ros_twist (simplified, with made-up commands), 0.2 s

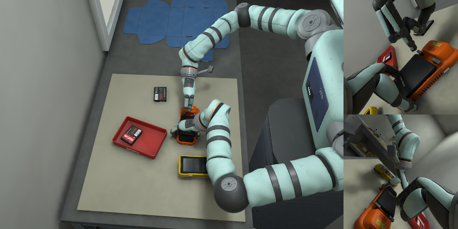R 475 -73 81, 3 40 -92, 7 92 40, 0, tips 18 37 67, 14 40 105, 5 37 62. L 480 6 23, 0 -1 -100, -100 8 0, 69, tips 13 2 104, 18 -79 105, 3 -80 105. Base. Camera 465 593 981, 7 -58 -81, -100 -7 -3

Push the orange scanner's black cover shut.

right_twist: {linear: {x: 0.002, y: 0.006, z: -0.020}, angular: {x: 0.00, y: 0.00, z: 0.00}}
right_gripper: {position: 0.000}
right_thumb: {thumb_x: 0.000, thumb_y: 0.000, thumb_z: 0.000}
right_index: {index_x: 0.000, index_y: 0.000, index_z: 0.000}
right_middle: {middle_x: 0.000, middle_y: 0.000, middle_z: 0.000}
left_twist: {linear: {x: 0.000, y: 0.000, z: 0.000}, angular: {x: 0.00, y: 0.00, z: 0.00}}
left_gripper: {position: 0.053}
left_thumb: {thumb_x: 0.007, thumb_y: -0.070, thumb_z: -0.024}
left_index: {index_x: 0.000, index_y: 0.046, index_z: -0.008}
left_middle: {middle_x: 0.005, middle_y: 0.027, middle_z: -0.002}
cmd_vel: {linear: {x: 0.000, y: 0.000}, angular: {z: 0.00}}
